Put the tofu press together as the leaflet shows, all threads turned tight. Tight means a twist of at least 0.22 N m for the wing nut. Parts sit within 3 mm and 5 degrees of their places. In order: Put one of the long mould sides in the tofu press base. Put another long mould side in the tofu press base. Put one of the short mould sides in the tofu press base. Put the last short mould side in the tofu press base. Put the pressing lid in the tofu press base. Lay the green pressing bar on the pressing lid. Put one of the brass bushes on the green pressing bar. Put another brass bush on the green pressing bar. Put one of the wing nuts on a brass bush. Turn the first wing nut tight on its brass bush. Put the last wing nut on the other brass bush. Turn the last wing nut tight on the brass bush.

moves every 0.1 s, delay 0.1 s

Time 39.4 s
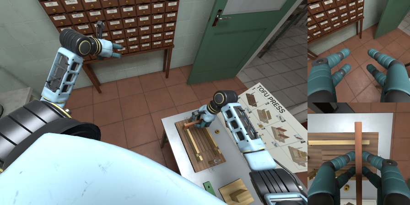C558 R561652319476597493472500596007t519488630i519511631m481511631r481488631e584600247 L454588387528562574594500465034t519525631i519475631m481475631r481525631e406595291 E528558

R502503501
R501505500
R501506499
R500507499
R500507499
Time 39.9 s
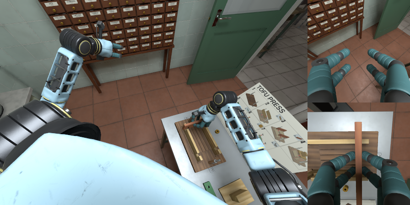C558 R561654320476597494472499596007t519488630i519511631m481511631r481488631e584600247 L454588387528562574594500465034t519525631i519475631m481475631r481525631e406595291 E528558

R500507499
R501507498
R501507498
R501507498
R500507499
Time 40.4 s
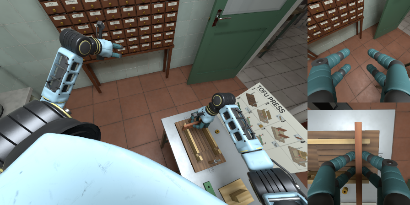C558 R561657320476597494472499596007t519488630i519511631m481511631r481488631e583600247 L454588387528562574594500465034t519525631i519475631m481475631r481525631e406595291 E528558

R500507499
R500507499
R501507498
R500507498
R500507498
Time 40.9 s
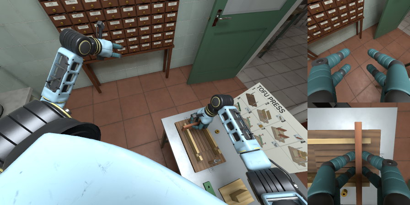C558 R561661320476597494472499596007t519488630i519511631m481511631r481488631e583600247 L454588387528562574594500465034t519525631i519475631m481475631r481525631e406595291 E528558

R500507499
R501507499
R500507499
R500507499
R500507498
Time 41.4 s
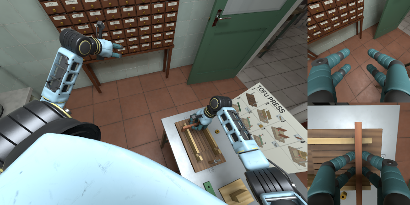C558 R561664320476597494472499596007t519488630i519511631m481511631r481488631e582601248 L454588387528562574594500465034t519525631i519475631m481475631r481525631e406595291 E528558

R501507499
R501507499
R501507499
R501507498
R500506498
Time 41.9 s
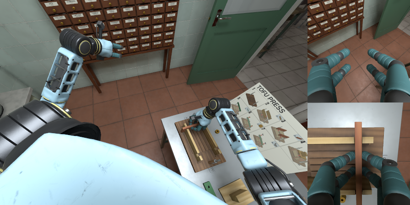C558 R561667320476597493472499596007t519488630i519511631m481511631r481488631e581601248 L454588387528562574594500465034t519525631i519475631m481475631r481525631e406595291 E528558

R500507498
R500506499
Rt500509497i500484492
hold
hold
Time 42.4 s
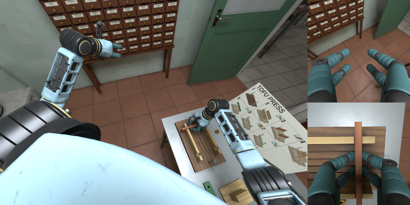C558 R561669320476597494472499596007t519488630i519511631m481511631r481488631e580601248 L454588387528562574594500465034t519525631i519475631m481475631r481525631e406595291 E528558

hold
E488500
E465499
E432498
E399496
E372495
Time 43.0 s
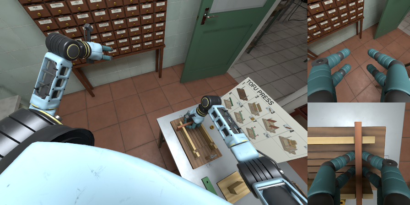C558 R551669327477597491461499592007t519488631i519511631m481511631r481488631e578601258 L437588381519562576597500476034t519525631i519475631m481475631r481525631e400595280 E522557

E355495
E349495
R501501499 E354495
E371496
E397496
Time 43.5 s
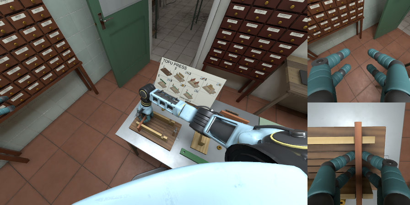C556 R478670337489597477409499542007t519488631i519511631m481511631r481488631e544601305 L357588301463562569588500548034t519525631i519475631m481475631r481525631e398596201 E479556

E432498
hold
hold
hold
hold
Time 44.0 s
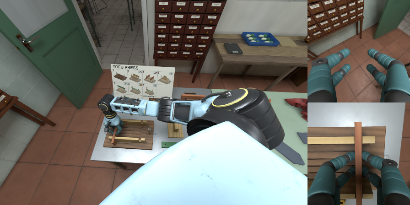C555 R443670322498597475400499506007t519488631i519511631m481511631r481488631e517602316 L344588244440562551565500576034t519525631i519475631m481475631r481525631e418596166 E458555

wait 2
Rt500508497i500485493r500515494
Rt500504499i500493497m500492497r500507497
R501500500t500499500i500501500m500501500r500499500
R501499500t500498500i500502500m500503500r500498500
R501497500t500496500i500504500m500504500r500496500
R502488500
R503477501500501500500i500503500m500504500
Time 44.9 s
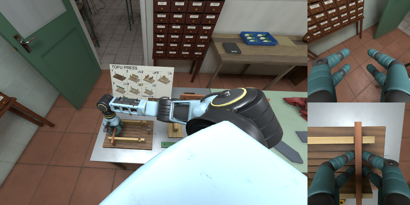C555 R443669322498597475400499505013t519485631i519514631m481514631r481485631e517602316 L344588243440562551564500577034t519525631i519475631m481475631r481525631e419596166 E458555

R512465505500504501500
R525458512500508500500t500499500i500502500r500499500
R544458522500515500500
R559462531499520500500
R571469537499524500500
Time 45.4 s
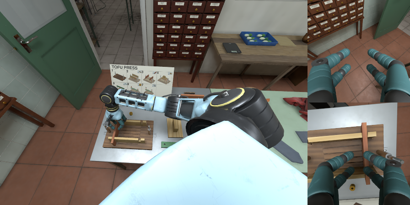C555 R451655326495597476401498516018t519483631i519517631m481517631r481483631e526602320 L344588243440562551564500577034t519525631i519475631m481475631r481525631e419596166 E458555

R576475540499525499500
R579481541499526499500
R580485541500527499500
R580488541500527499500
R580491542500527499500
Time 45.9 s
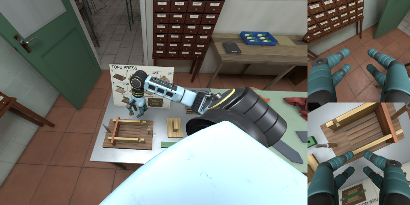C555 R477647340487597478411498546018t519483631i519517631m481517631r481483631e554601322 L344588243440562551564500577034t519525631i519475631m481475631r481525631e418596166 E458555

R580493542500527499500
R580495542500528499500
R579497542500528499500
R579499542500527499500
R579502542500527499500
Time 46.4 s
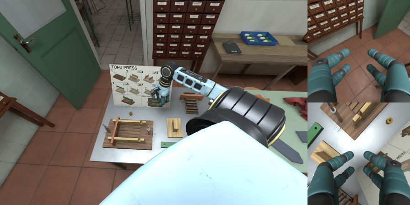C555 R511644359479596484438499578018t519483631i519517631m481517631r481483631e579591318 L344588243440562551564500577034t519525631i519475631m481475631r481525631e418596166 E458555

R580504542500527499500
R580507542500528499500
R580510541500528499500
R579515541500528499500
R577519539500527499500
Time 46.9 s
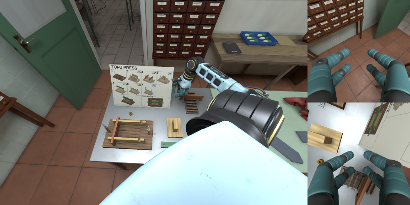C555 R542647376474596492471500596018t519483631i519517631m481517631r481483631e589586312 L344588243440562551564500577034t519525631i519475631m481475631r481525631e418596166 E458555

R573526537500525499500
R566532533501523499500
R550535524501517498500
R532534514501511498500
R517525506501506498500
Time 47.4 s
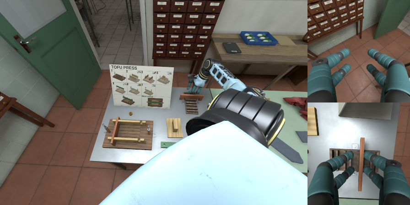C555 R568658390473596500501500600018t519483631i519517631m481518631r481483631e586587315 L344588243440562551564500577034t519525631i519475631m481475631r481525631e418596165 E458555

hold
hold
hold
hold
R500500499500500500500
hold
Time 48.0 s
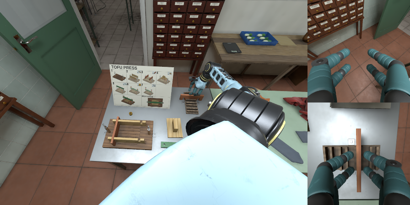C555 R571663391474597502505500600018t519483631i519517631m481518631r481483631e584588317 L344588243440562551564500577034t519525631i519475631m481475631r481525631e418596166 E458555

hold
R500509499
R500519499
R500527499
R500528499
R500520499
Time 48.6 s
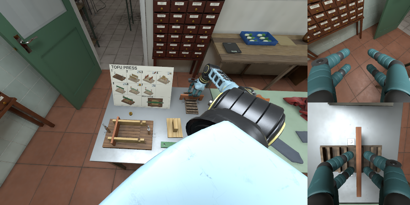C555 R570666391474597501505500600018t519483631i519517631m481518631r481483631e581589318 L344588243440562551564500577034t519525631i519475631m481475631r481525631e418596166 E458555

R500511499
hold
hold
hold
hold
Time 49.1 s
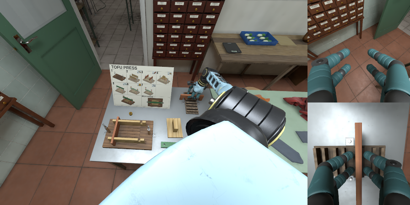C555 R570673391474597501505500600018t519483631i519517631m481518631r481483631e578591319 L344588243440562551564500577034t519525631i519475631m481475631r481525631e418596166 E458555

Rt500505500i500496500m500495500r500505500
hold
Rt500505500i500496500m500495500r500505500
Rt500505500i500496500m500495500r500505500
Rt500501500i500495500m500499500r500505500
Rt500502499i500496498m500495498r500505498
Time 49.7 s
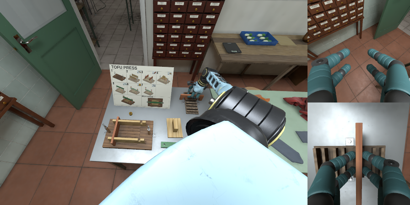C555 R570673391474597501505500600010t519488631i519514631m481513631r481487631e578591319 L344588243440562551564500577034t519525631i519475631m481475631r481525631e418596166 E458555

Rt500506497i500490495m500489495r500510495
Rt500511495i500485493m500483492r500515492
R500491499i500485493
R500477499r500515493
R501464499t500509496
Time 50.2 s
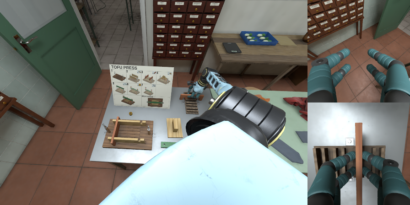C555 R570673391474597501505500600007t519489630i519512630m481512631r481489631e578591319 L344588243440562551564500577034t519525631i519475631m481475631r481525631e418596165 E458555

R501456499
R500461499
R500474499
hold
hold
